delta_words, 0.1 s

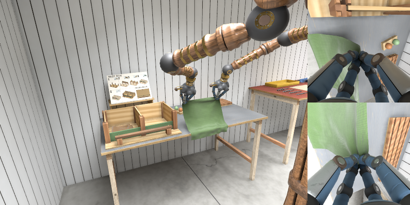R 543 446 1482, -12 91 40, 49 -30 82, 2, tips 0 -11 181, 8 1 179, 1 11 184, -10 -3 184. L 242 439 1397, -12 91 40, -86 -30 41, 0, tips 0 11 182, 12 0 182, 0 -6 182, -14 3 175. Base. Camera 683, -2 30 96, 100 7 0

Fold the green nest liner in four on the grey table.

R left 2 down 14 away 9 tipaway 0 close 2t500537472i455499461m499443455r557503455 L left 4 down 13 away 9 tipaway 0t500461471i448501456m500551458r533497474 B500500500
